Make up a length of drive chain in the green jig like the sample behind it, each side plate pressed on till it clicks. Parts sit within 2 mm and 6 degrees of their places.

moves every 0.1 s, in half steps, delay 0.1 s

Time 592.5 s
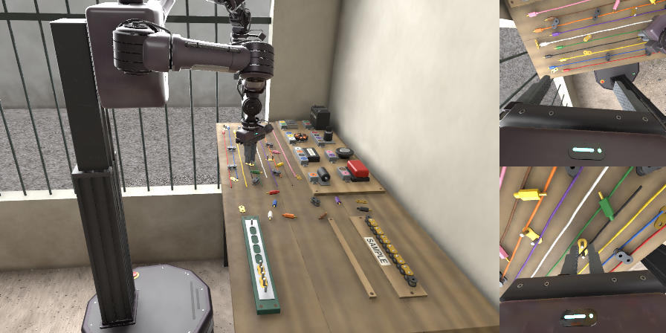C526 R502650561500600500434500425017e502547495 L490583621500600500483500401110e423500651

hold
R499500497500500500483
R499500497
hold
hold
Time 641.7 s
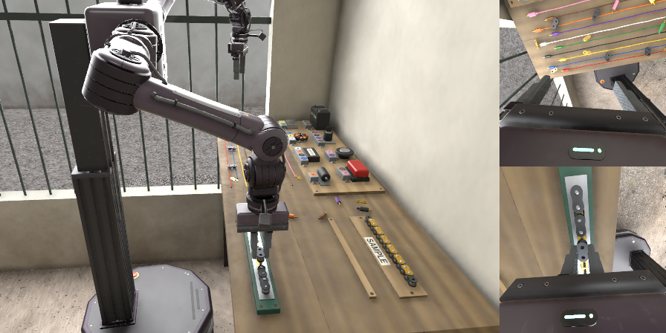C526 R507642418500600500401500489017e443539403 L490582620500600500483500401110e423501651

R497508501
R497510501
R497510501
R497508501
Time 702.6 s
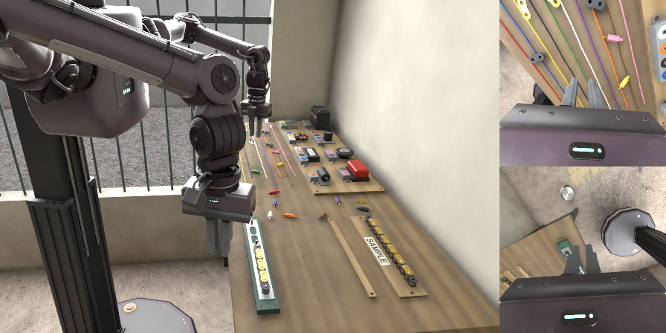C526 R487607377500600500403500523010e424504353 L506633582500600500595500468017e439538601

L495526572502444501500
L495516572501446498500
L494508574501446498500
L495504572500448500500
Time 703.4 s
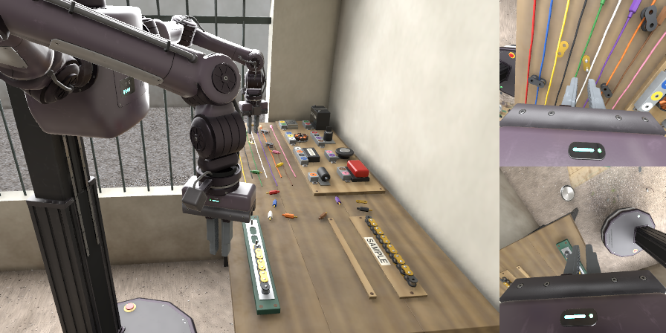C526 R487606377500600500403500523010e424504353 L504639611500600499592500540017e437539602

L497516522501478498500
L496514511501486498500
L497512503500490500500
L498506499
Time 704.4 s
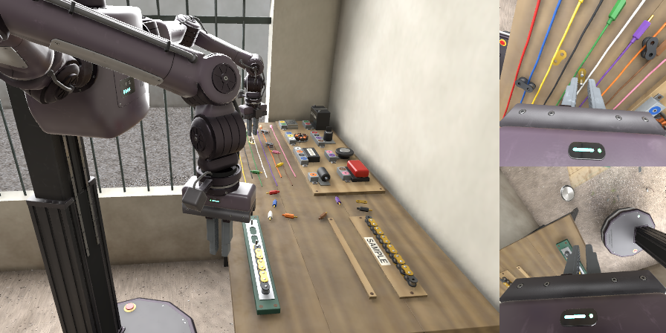C526 R487606377500600500403500523010e424504353 L504643616500600500584500555017e440539601

hold
R497500497 L499496497
hold
hold
L498516499
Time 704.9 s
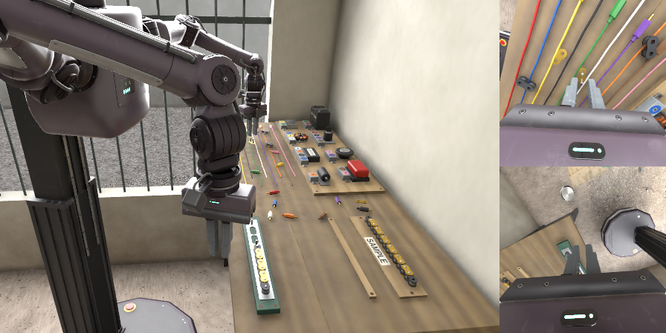C526 R487607376500600500403500523010e424505353 L504643615500600500584500555017e440539601

L496532499500498500500
L496532499
L498524499
L498512499
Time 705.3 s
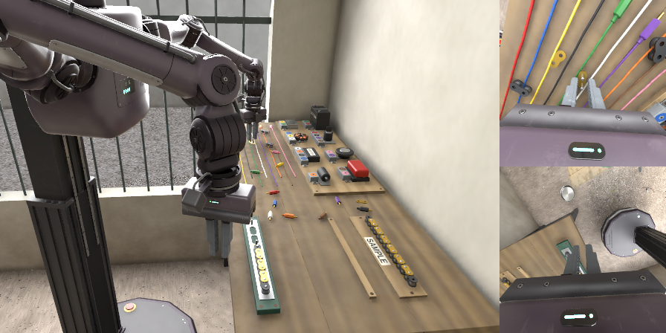C526 R487607377500600500403500523010e424505353 L504648615500600500583501555017e442539600

hold
hold
L496498499501500498483
hold
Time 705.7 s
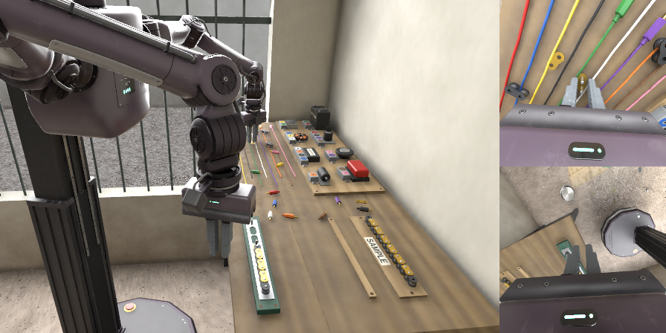C526 R487607377500600500403500523010e424505353 L504650615500600500583500555017e443539600

hold
Le505506497
L499496497
hold
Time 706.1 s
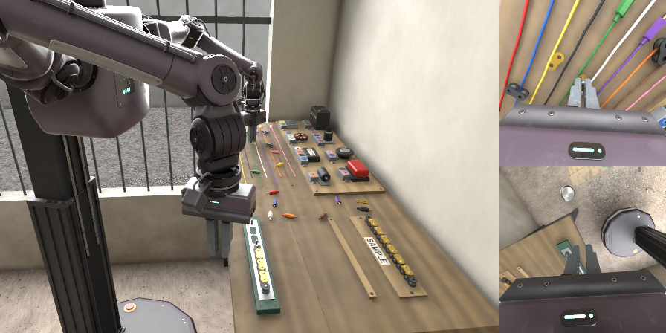C526 R487607377500600500403500523010e424505353 L504650615500600500583500555004e443540600

hold
L498498499
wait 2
L498472499
L498446493
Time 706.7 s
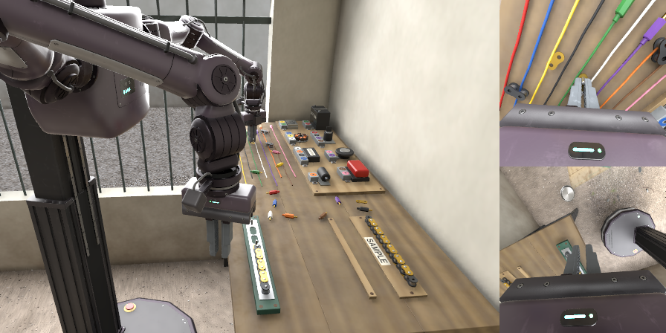C526 R487607377500600500403500523010e424505353 L504650615500600500583500555004e443540600

L496434461500504500500
L495436427501508503500
L496456398501510503500
L498480381500510500500
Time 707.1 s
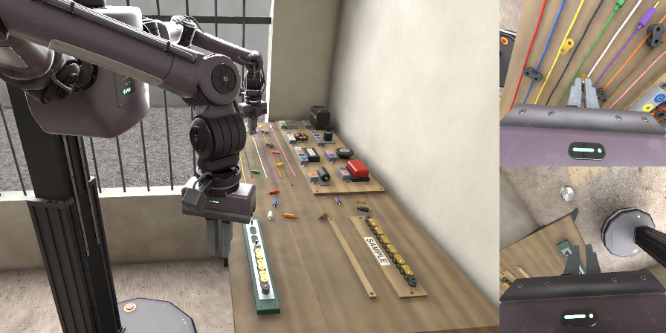C526 R487607377500600500403500523010e424505353 L504638607500600500585500553004e436539602

L498494375498510499500
L498498373498510499500
L497498372500510500500
L496498374499508502500
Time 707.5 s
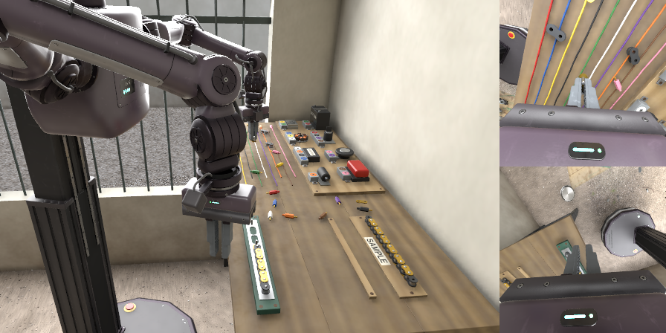C526 R487607376500600500403500523010e424505353 L504635580500600501589499546004e439539601

L496498374497508501500
L496498374498510499500
L496500374500510500500e580490457
L495498376500510500500e591488444
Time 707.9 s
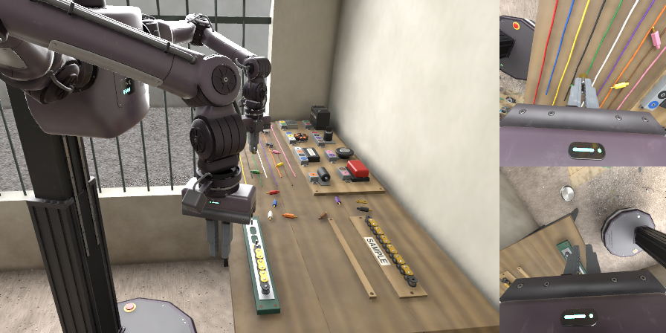C526 R487607376500600500403500523010e424505353 L504635552500600500592500540004e453537596

L498498375500510500500
L498498375498510499500
L495498376498510499500
L495498376498508499500e577500410
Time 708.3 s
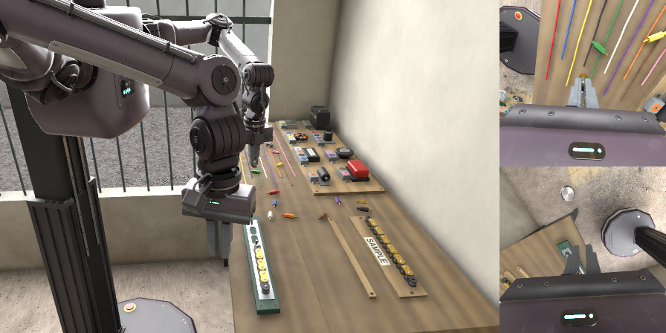C526 R487607376500600500403500523010e424505353 L504635521500600501595500532004e476537579

L497498377500508500500
L498498375500510500500
L498500375498510499500
L497498377498510499500e543508386
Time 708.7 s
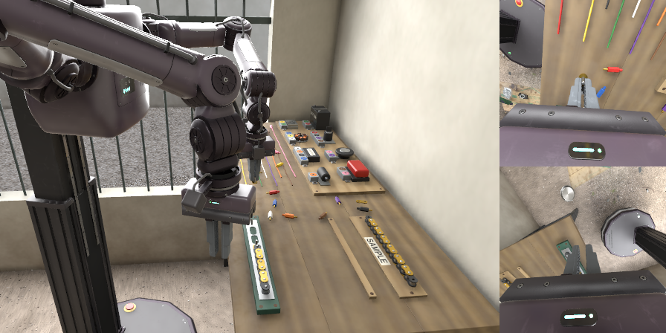C526 R487607376500600500403500523010e424504353 L504635493500600501597500525004e491538556

L497498379500510500500e529504381
L497498379500510500500e520506378
L495498382498508499500e510496381
L496500393498508499500e502488389
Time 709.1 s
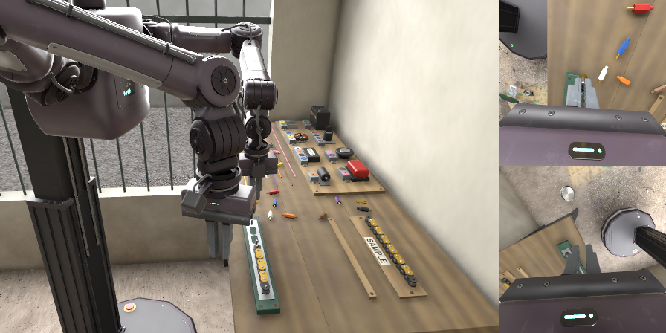C526 R487607376500600500403500523010e423505353 L504635469500600501598500519004e495539536

L498504411498508499500e494498405
L498508425498506499500e489508420
L498512442498506499500
L499518460
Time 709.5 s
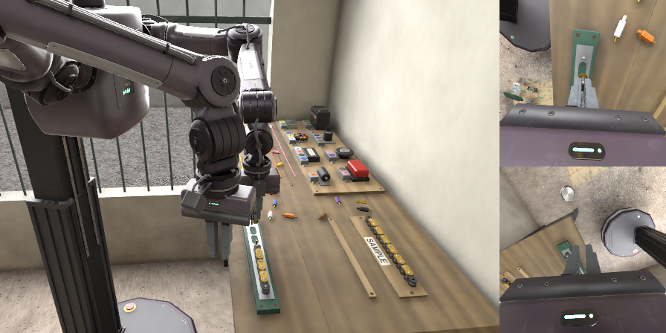C526 R487607376500600500403500523010e424504353 L504637445499600500599500513004e494539511

L497518478500502500500
L498514493
L500508500
hold
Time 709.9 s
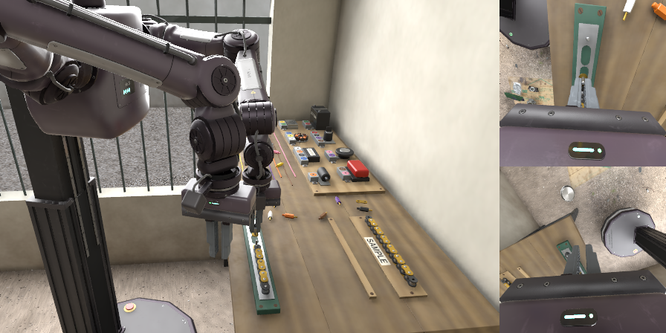C526 R487607376500600500403500523010e424504353 L504641441499600501599500511004e492541507

L497498503
hold
L499500502498500499500
L499508502492500497500
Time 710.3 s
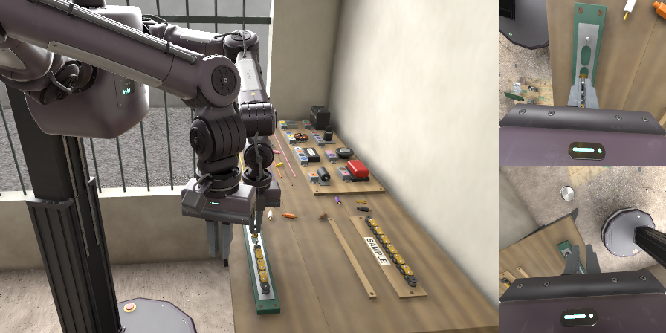C526 R487607376500600500403500523010e424504353 L504641441500600500599500511004e493541507

L499514504486500497500
L499518504484500499500
L501516504485500499500
L499512504490500499500
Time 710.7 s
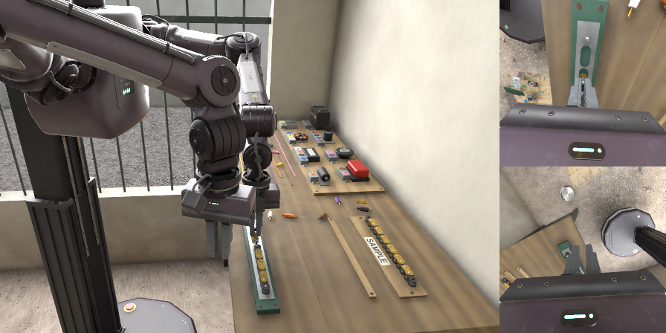C526 R487607376500600500403500523010e424504353 L505644441501600492599500511004e494543513

L496508505494500498500
L496504507496500499500
L499500510500500500500
L497502509508500501500
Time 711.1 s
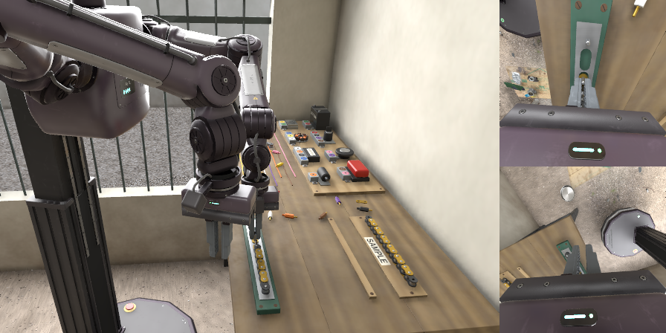C526 R487607376500600500403500523010e424504353 L505646442502599487599500511004e495545518

L499500504516500501500
L499502502518500502500
L497502501516500501500
hold
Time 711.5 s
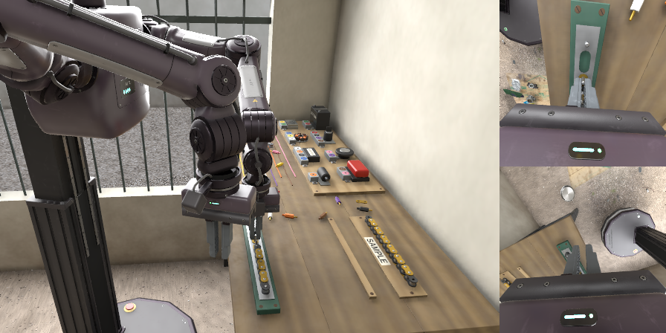C526 R487607376500600500403500523010e424504353 L505647442500600496599500511004e493545510

L499498502502500501500
hold
hold
hold
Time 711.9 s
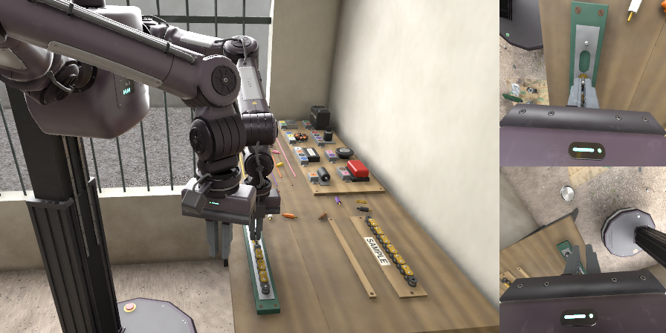C526 R487607376500600500403500523010e424504353 L505647442500600500599500511004e492545507

hold
L496500505
hold
L498500506
hold
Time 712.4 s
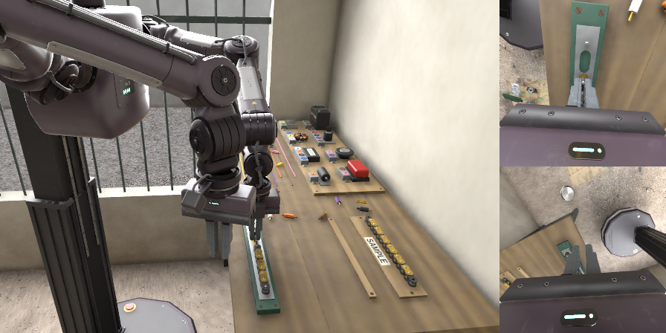C526 R487607376500600500403500523010e424504353 L505647442500600500599500511004e492545508

hold
L498500506500500500513
hold
hold
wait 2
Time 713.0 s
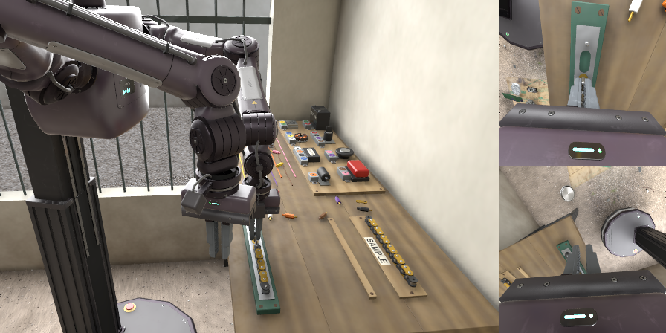C526 R487607376500600500403500523010e424504353 L505647442500600500599500511008e492545508

hold
L497486501
L497462503
L494450530500498500500
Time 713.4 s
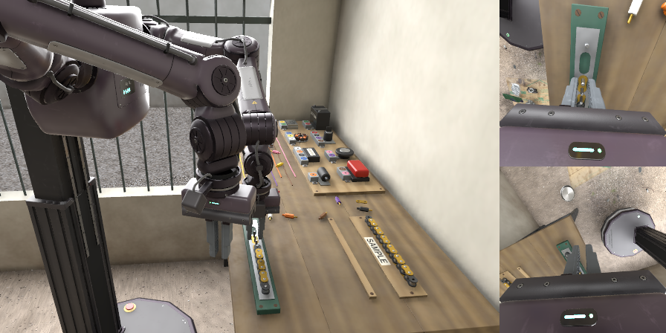C526 R487607376500600500403500523010e424504353 L505645442500600500599500511017e493543509

L488456572500496500500e519470568
L486472605500494500500e516470596
L483486619500494500500
L481496625500494500500
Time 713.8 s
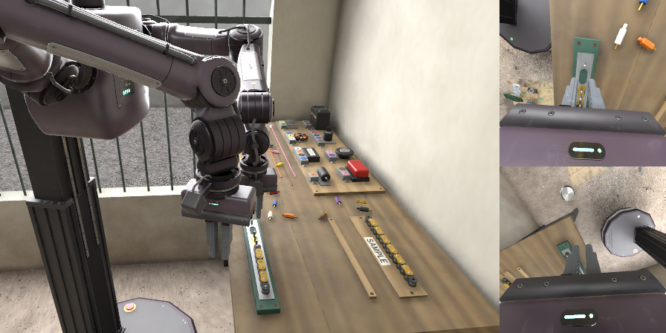C526 R487607376500600500403500523010e424505353 L502637459500600500599500515017e496537530

L481500625500494500500
L482500623502494501500
L482498623502494501500e469486610
L481498625500494500500e457488608
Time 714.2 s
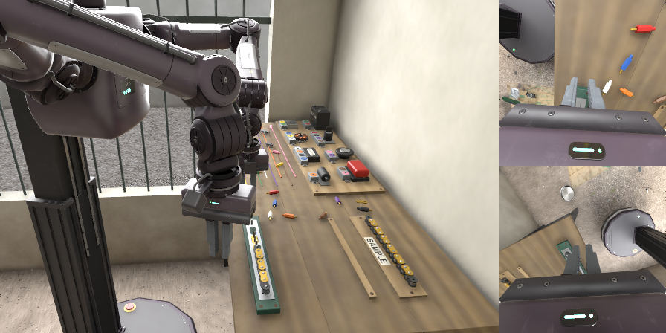C526 R487607376500600500403500523010e424504353 L498637486500600500598500519017e491535556

L481500625500492500500e447490609
L481500625
L481498625500494500500
L479502624501492503500
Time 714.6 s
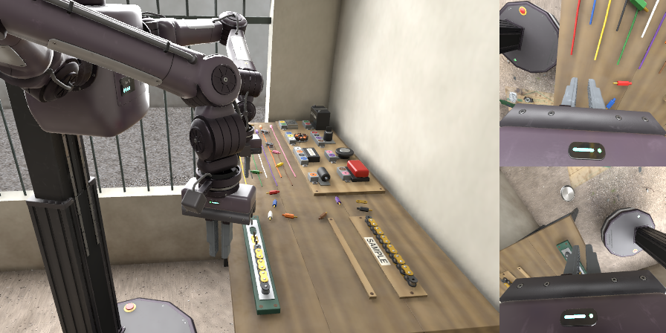C526 R487607376500600500403500523010e424504353 L495637510501600500597499523017e480534574

L481500625502492501500
L484498623500494500500
L482498623500494500500e380522567
L481500625502494501500
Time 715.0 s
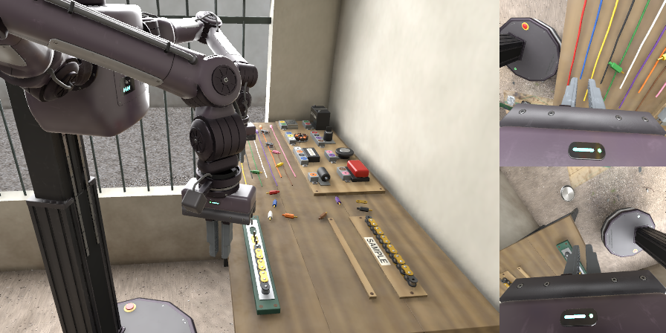C526 R487607376500600500403500523010e424504353 L491637537500600500596500528017e456535595

L481500625502494501500
L482498623501492498500
L482500623501492498500
L483500621502494501500
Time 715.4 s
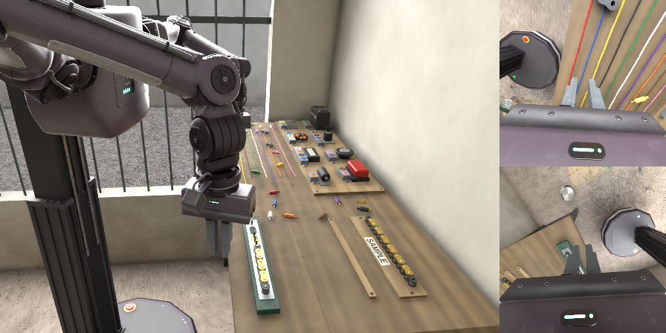C526 R487607376500600500403500523010e424505353 L486637565500600500594500533017e429540603

L483498621502494501500
L482498623500494500500
L480500622500494500500
L483498621502494501500
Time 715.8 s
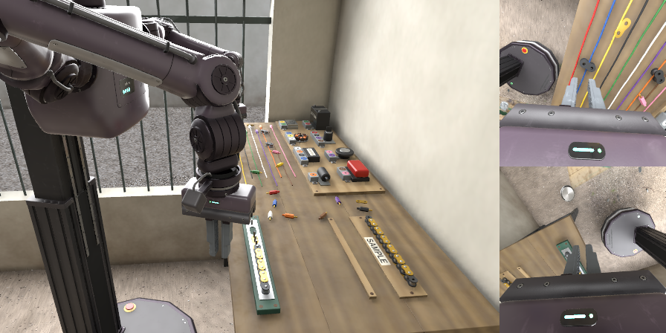C526 R487607376500600500403500523010e424504353 L482637592500600499593500538017e415541603

L483498621502494501500e492500499
L483498621503494499500e502502501
L481498620503494499500e514500503
L484498617501494498500e528496503
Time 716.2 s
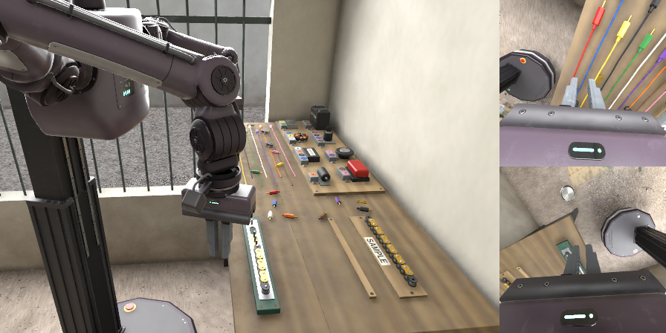C526 R487606377500600500403500523010e424505353 L478637623500600500590500543017e413541603

L484500611500494500500e540498501
L486502597502494501500
L487506582502494501500
L488512566
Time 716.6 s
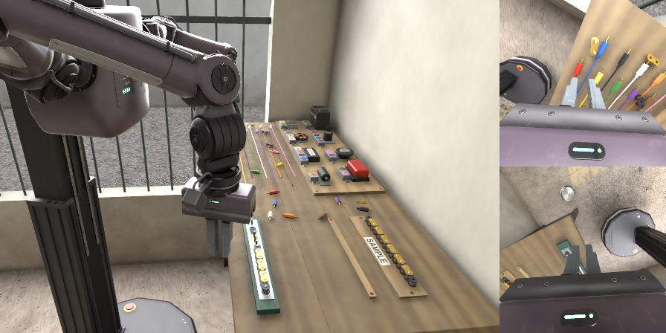C526 R487607377500600500403500523010e424504353 L474638646500600499589501547017e423540604

L492518550503498499500
L494518532503498499500
L496514513
L495510503
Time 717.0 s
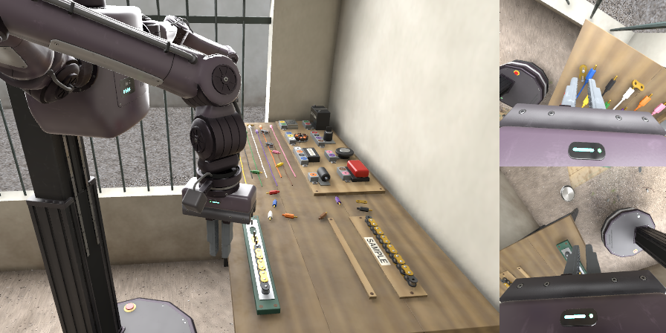C526 R487607377500600500403500523010e424505353 L473641656500600500588500548017e429540603

hold
hold
hold
hold
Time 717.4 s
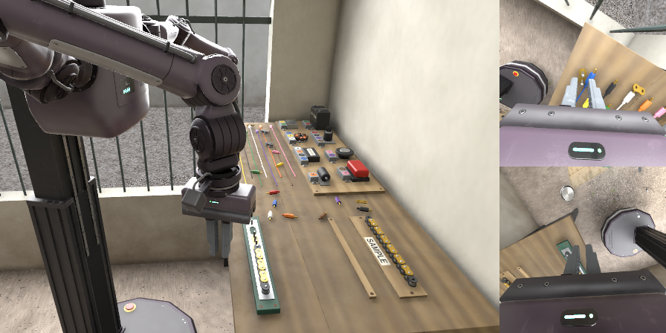C526 R487607377500600500403500523010e424505353 L473643656500600500588500548017e430540603

hold
L499498497
L499498496
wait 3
L499510497
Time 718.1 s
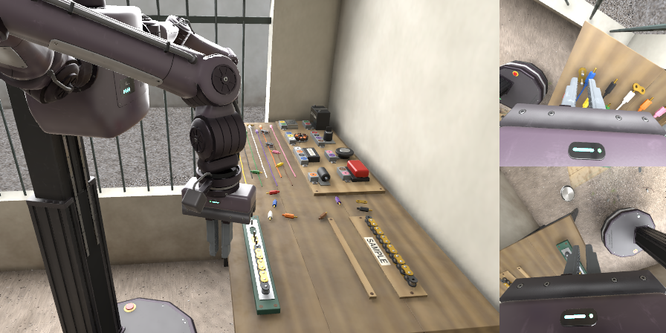C526 R487607377500600500403500523010e424505353 L473643656500600500588500548017e430540603

L496524499
L496524499
L498518499500498500500
L499508497
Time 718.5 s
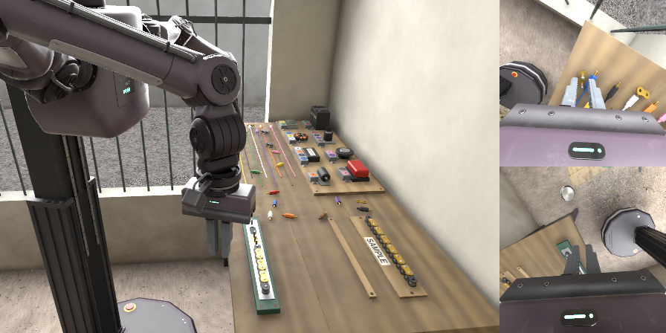C526 R487607377500600500403500523010e424505353 L473648656500600500588500548017e433541603

hold
hold
L496498499500500500483
hold
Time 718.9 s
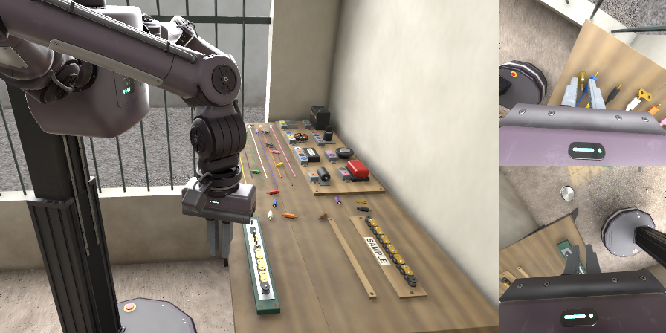C526 R487607377500600500403500523010e424505353 L473649656500600500587500549017e433541603

hold
hold
hold
hold
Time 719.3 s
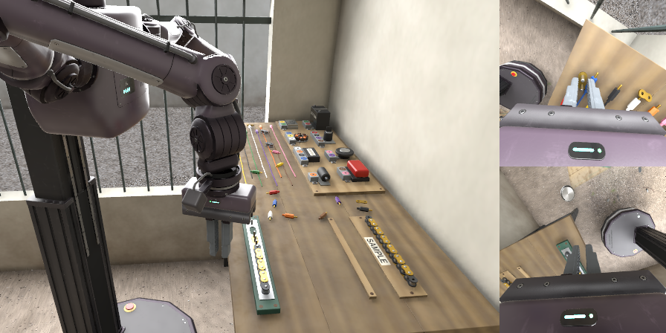C526 R487607377500600500403500523010e424505353 L473649656500600500587500549005e434541602

hold
L497496497
L493496496
L492496497
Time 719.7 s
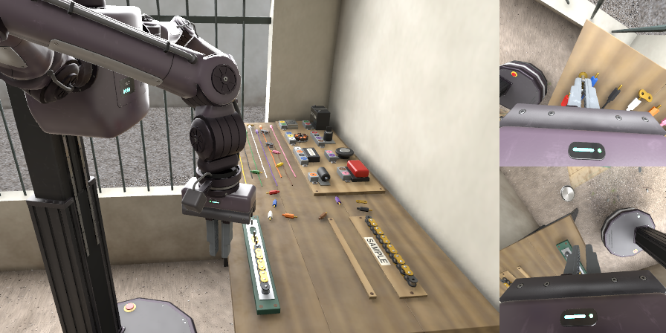C526 R487607377500600500403500523010e424505353 L473649656500600500587500549004e433541603

hold
hold
hold
L499474497
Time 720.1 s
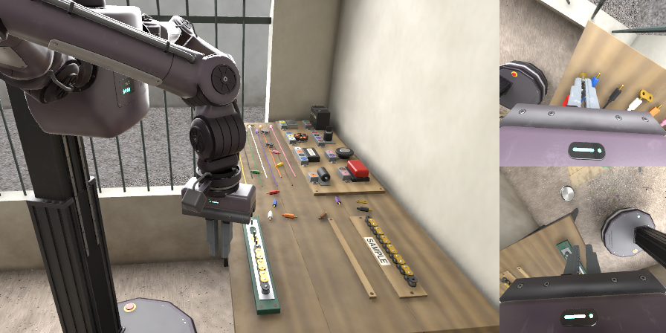C526 R487607377500600500403500523010e424505353 L472649656500600500587500549004e433541603

L498450493
L501436465500502500500e449484508
L506436432500506500500e432488507
L508452406500508500500e432490500
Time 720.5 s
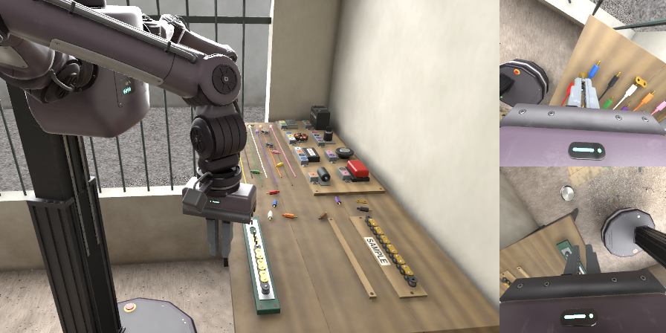C526 R487607377500600500403500523010e424504353 L473638651500600501588500548004e425539604

L515476387498506499500e449498500
L517492379498506499500e463500496
L518500377498506499500e477502499
L516500377498506499500e489500501
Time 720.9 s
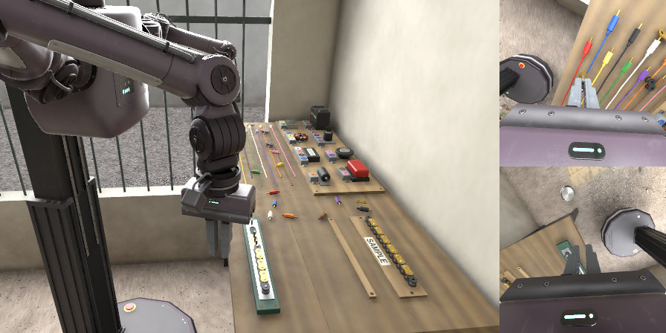C526 R487607376500600500403500523010e424505353 L477634626500600501590500543004e412538603

L514500376500506500500e502504501
L514498378500506500500e512504502
L515498379498508499500e525504502
L513500380497508501500e539504503
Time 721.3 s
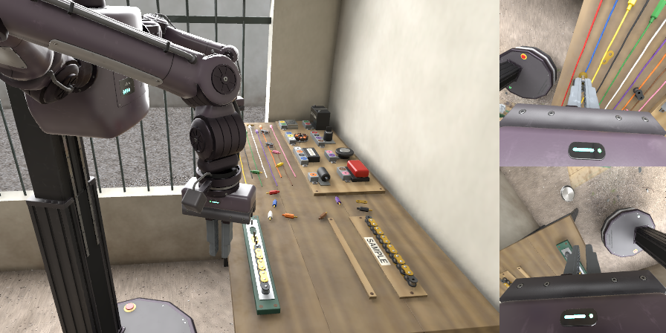C526 R487607376500600500403500523010e424505353 L481634600500600501592499539004e411538603

L513500380497506501500e552502503
L515498379500506500500e563502500
L515498379500506500500
L515498381498506499500
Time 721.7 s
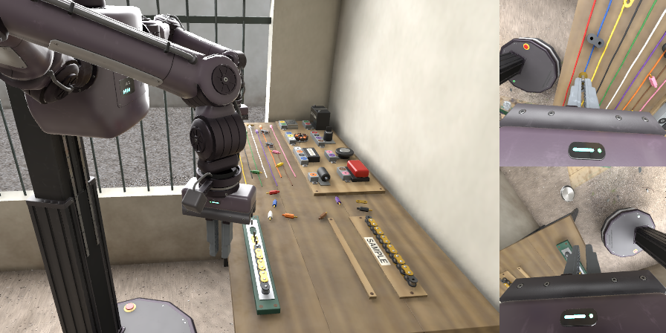C526 R487607376500600500403500523010e424505353 L485634573500600501594500534004e421539604

L515498381498506499500
L515498381500506500500
L513498380500506500500
L515498381498506499500e616498448
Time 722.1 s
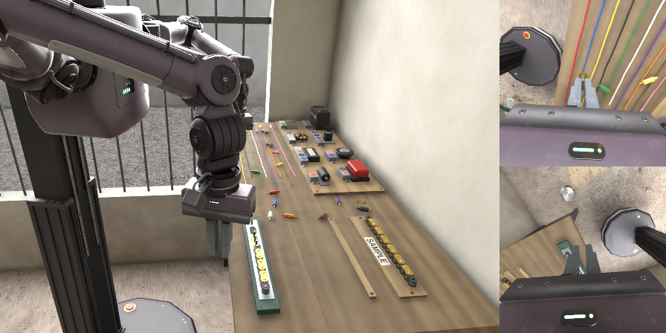C526 R487607376500600500403500523010e424505353 L489634543500600501596500529004e449540598

L515498381498508499500e615500433
L517498381500508500500e612504424
L513500380500506500500
L515498381498506499500e595492399
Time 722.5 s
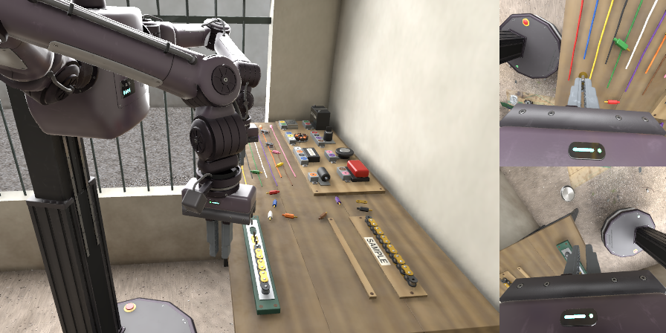C526 R487607376500600500403500523010e424505353 L493634520500600501597500524004e468540587

L515498381498506499500e584486393
L515498381500506500500e575488384
L512498382500506500500e560486379
L514498382498508499500e545490384
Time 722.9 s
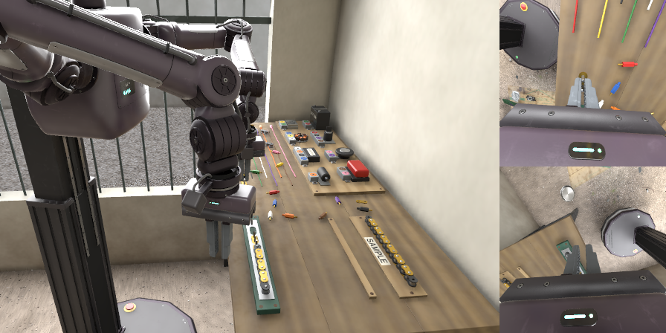C526 R487607376500600500403500523010e424505353 L497634493499600501598500520004e487538563

L514500384498508499500e532504386
L514500391498506499500e524510392
L512500401498506499500e512504401
L510502415e503490408
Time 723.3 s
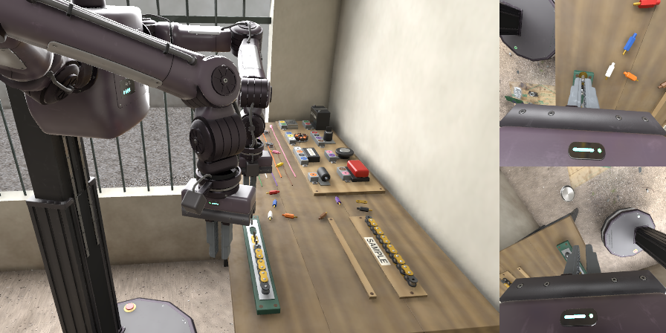C526 R487607376500600500403500523010e424505353 L501634467500600500599500515004e495538538

L509506429501504498500e499486415
L508512446501504498500
L505516461498504499500
L502516482
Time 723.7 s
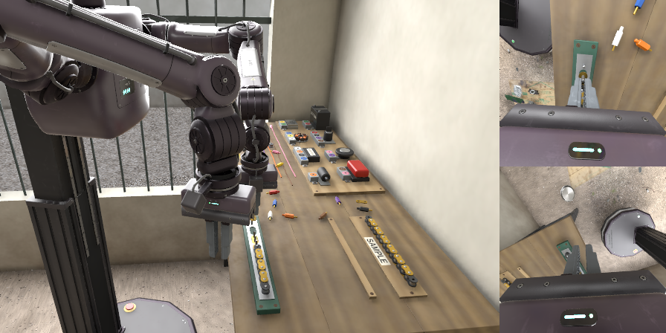C526 R487607376500600500403500523010e424504353 L503636452500600501599500512004e495536520

L499514496
L497508501
hold
hold
